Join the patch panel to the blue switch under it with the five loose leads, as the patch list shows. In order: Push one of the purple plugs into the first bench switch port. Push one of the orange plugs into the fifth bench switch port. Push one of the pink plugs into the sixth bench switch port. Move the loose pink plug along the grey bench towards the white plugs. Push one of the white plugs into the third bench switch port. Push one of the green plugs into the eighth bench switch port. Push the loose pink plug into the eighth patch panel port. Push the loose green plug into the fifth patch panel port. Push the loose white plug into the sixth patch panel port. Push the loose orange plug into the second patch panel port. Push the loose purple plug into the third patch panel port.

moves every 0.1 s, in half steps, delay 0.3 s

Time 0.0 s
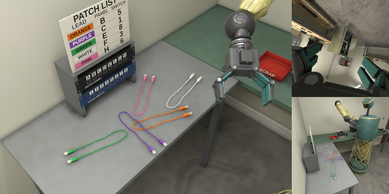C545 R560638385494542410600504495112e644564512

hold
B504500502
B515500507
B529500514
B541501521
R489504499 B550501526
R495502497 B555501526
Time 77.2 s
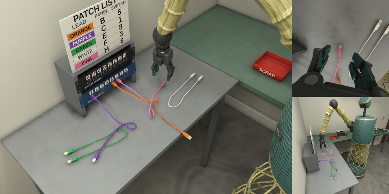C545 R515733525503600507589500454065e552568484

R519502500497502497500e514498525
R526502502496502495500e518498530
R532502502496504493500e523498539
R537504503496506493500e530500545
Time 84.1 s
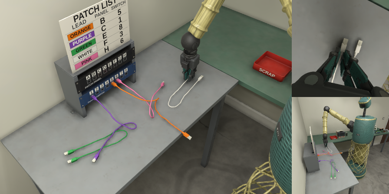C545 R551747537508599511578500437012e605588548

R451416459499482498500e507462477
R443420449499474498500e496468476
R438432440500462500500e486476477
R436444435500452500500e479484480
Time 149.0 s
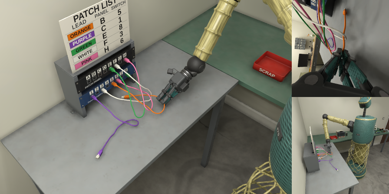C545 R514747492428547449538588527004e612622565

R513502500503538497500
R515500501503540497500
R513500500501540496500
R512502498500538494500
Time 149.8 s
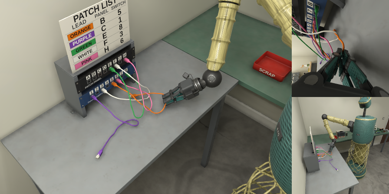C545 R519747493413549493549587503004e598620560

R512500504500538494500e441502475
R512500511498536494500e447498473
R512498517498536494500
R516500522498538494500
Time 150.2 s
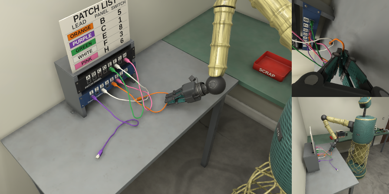C545 R523747493417554517552584489004e589623557

R518500530498538494500
R518500536496538493500
R517500539496536493500
R518500541496536495500
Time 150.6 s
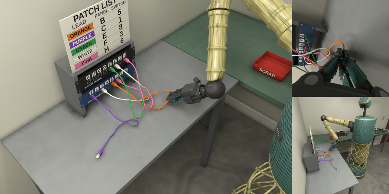C545 R526747497428558538551582473004e581624553

R510500549497536497500
R503500560497534497500
R495500569497530497500
R488500573499524498500
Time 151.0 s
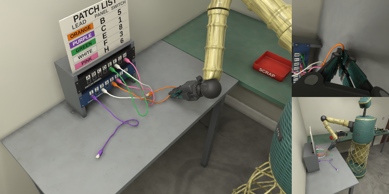C545 R530747505443562554545578457004e584625555

R483498575500522500500
R481498571500520500500
R482498561500516500500
R486500547500510500500
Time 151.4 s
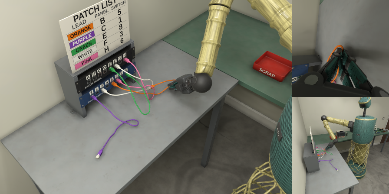C545 R529747520458564564535577446004e591625558

R492498526502506499500
hold
R500498500
hold
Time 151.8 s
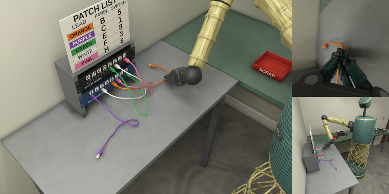C545 R525747533466565568529576442004e597624560

hold
hold
hold
hold
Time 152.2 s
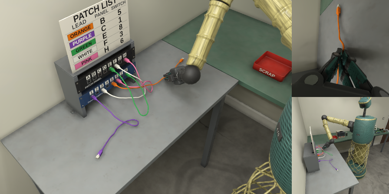C545 R525747535466564569528577442004e597624560

hold
hold
hold
hold
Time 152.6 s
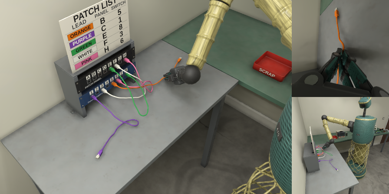C545 R525747535466564569528577442004e597624560

hold
hold
hold
hold
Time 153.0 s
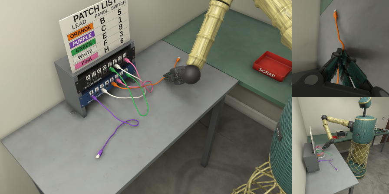C545 R524747535466564569528577442004e597624560

hold
hold
hold
hold
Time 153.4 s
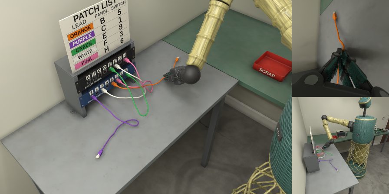C545 R524747535466564569528577442004e597624560

hold
hold
hold
hold
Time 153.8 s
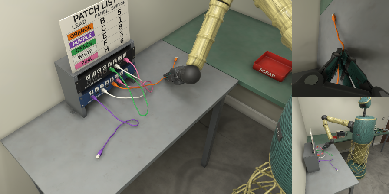C545 R524747535466564569528577442004e597624560

hold
R503500482500492500500
R508500466500482500500
R512498452501472502500
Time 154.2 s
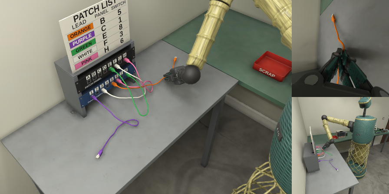C545 R524747535466564569528577442004e597624560

R513500443501466502500
R513500439500464500500
R512500439500464500500
R503500444500464500500
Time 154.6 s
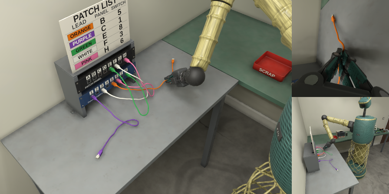C545 R526747528458564564535577447004e597624560

R498500450501464502500e510498505
R493500452501462502500
R489500455501462504500
R488498456501462504500
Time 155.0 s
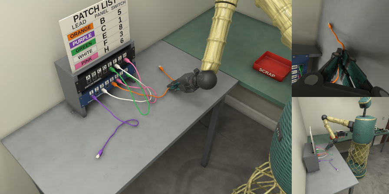C545 R528747516442564551548577458004e597623560

R488498456501462504500
R488498458501466502500
R489500461501468502500
R490500470499474503500
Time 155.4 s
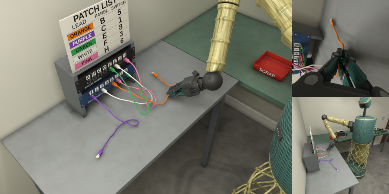C545 R526748506429562534556579474004e598622560

R493500479499482503512
R498500488501490502500
R500500494500496500500
R499498498
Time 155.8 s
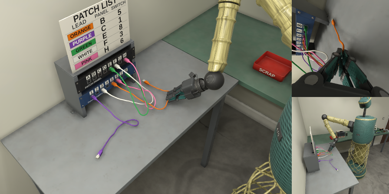C545 R524747497422560516559580488004e599621560

hold
hold
R502498499
R509490497
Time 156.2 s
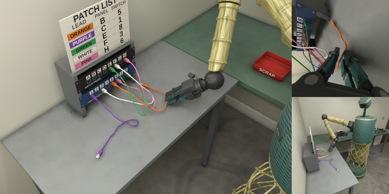C545 R523748496421560513559580491016e599621560

R520482496500500500503
R527476498492496494500e563486513
R527472498484494490508e570460508
R520466498481492487500e545426489
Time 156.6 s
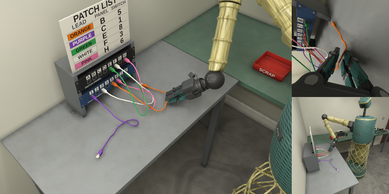C545 R524747496421560513559580490016e600621561

R508464497480490485500e525406475
R500462500478490484507e525404468
R499460509477490482500
R499460515477490482504
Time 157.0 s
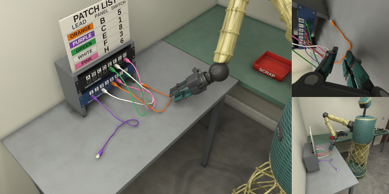C545 R530741496424565503564575486026e612612561

R499470515482492483500
R497482511488494489500
R497492505
R499498503499500498500
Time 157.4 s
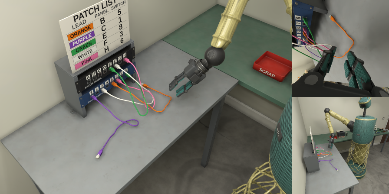C545 R530732497433573486574564479037e620594556

hold
hold
hold
R492496513498496494500
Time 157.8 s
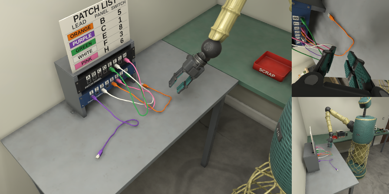C545 R530730499438576481578559478037e623590554

R484496528498490486506
R475494538500478481500
R471494541503468478508
R469496542512462479500
